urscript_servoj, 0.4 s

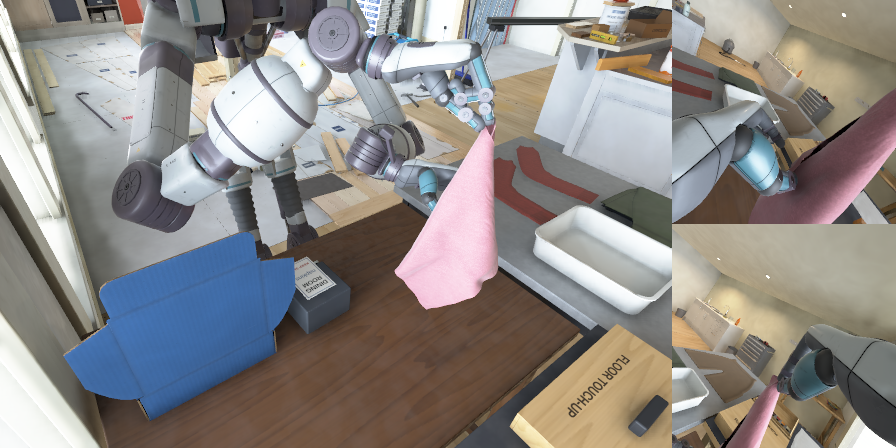R joints 71 29 -37 118 31 -61 29, 759 21 483, 56 36 -75, 64 40 66, 0, tips 20 52 153, 25 66 155, 9 56 79. L joints 47 21 -48 116 -34 -94 140, 740 77 250, 90 -22 -38, -24 -97 0, 30, tips 21 -23 153, 22 -93 155, 9 -54 93. Torso joints 509. Base. Camera 1116 -518 736, -63 47 -61, 58 82 3
servoj([1.2318, 0.4977, -0.6458, 2.0631, 0.5369, -1.0631, 0.5083]) # right
rq_move(255) # right
set_thumb([0.020, 0.052, 0.153]) # right
set_index([0.025, 0.066, 0.155]) # right
set_middle([0.009, 0.056, 0.079]) # right
servoj([0.8143, 0.3638, -0.8314, 2.0301, -0.5911, -1.6333, 2.4434]) # left
rq_move(191) # left
set_thumb([0.021, -0.023, 0.153]) # left
set_index([0.022, -0.093, 0.155]) # left
set_middle([0.009, -0.054, 0.093]) # left
set_torso([0.509])
set_base([0.000, 0.000, 0.0000])

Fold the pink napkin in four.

set_thumb([0.022, 0.062, 0.150]) # right
set_index([0.027, 0.055, 0.152]) # right
servoj([0.8278, 0.3470, -0.8297, 1.9865, -0.5897, -1.6109, 2.4502]) # left
rq_move(190) # left
set_index([0.021, -0.092, 0.155]) # left
set_base([0.000, 0.000, -0.0001])
